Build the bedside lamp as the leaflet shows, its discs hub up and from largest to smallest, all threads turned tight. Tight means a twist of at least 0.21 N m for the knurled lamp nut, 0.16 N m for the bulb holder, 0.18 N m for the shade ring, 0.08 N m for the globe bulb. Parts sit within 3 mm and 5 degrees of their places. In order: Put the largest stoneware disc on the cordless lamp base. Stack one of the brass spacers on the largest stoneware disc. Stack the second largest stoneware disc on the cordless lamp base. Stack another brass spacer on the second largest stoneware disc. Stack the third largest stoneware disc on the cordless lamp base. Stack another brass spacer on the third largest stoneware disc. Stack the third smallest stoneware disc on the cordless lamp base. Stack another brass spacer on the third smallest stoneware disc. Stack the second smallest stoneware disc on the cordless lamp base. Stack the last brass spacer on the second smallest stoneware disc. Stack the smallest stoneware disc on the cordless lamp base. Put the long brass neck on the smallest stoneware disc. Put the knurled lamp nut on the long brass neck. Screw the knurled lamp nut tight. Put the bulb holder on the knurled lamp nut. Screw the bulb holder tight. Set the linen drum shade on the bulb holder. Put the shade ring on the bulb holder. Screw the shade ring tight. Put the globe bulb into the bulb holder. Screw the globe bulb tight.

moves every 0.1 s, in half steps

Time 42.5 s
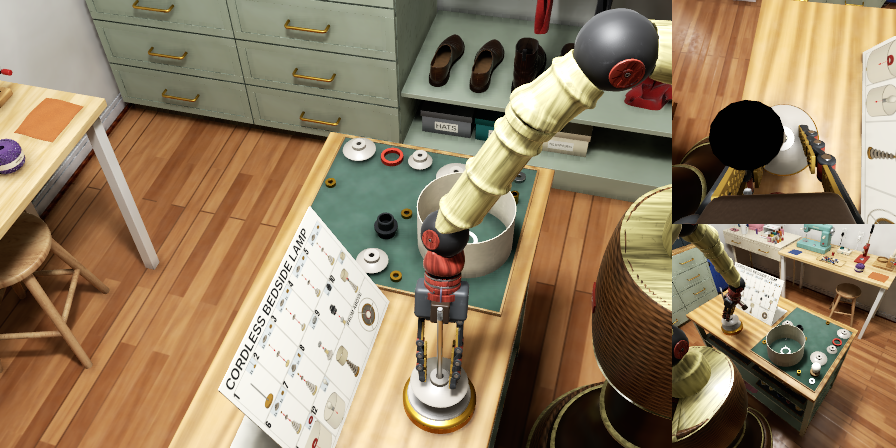C549 R512823434492590458402500520045e576672465

R506498500
hold
hold
hold
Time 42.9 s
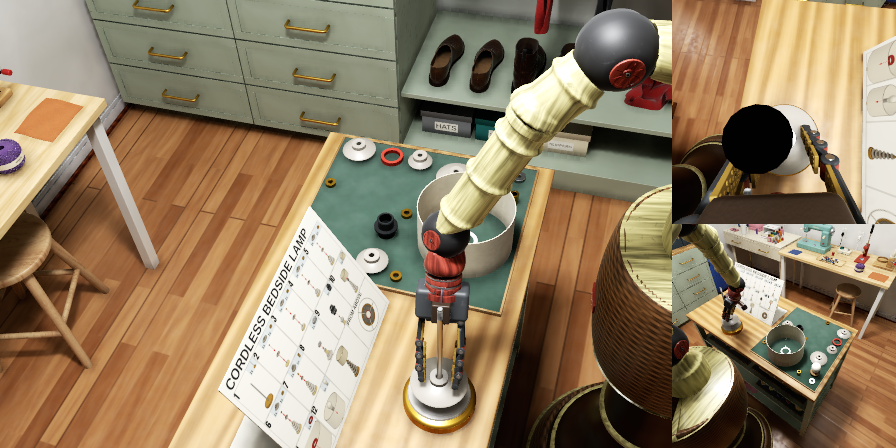C549 R512823434491590458402500520047e576672465

hold
R504490516
R508482533
R508472562500498500500
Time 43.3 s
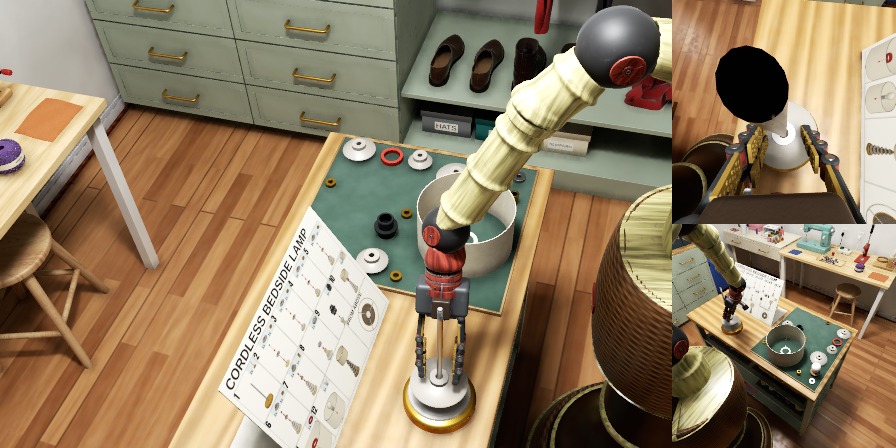C549 R512821437491590458402500520047e577671466

R507472589500494500500
R493484608500488500500
R478500618500480500491
R469512622502476499500
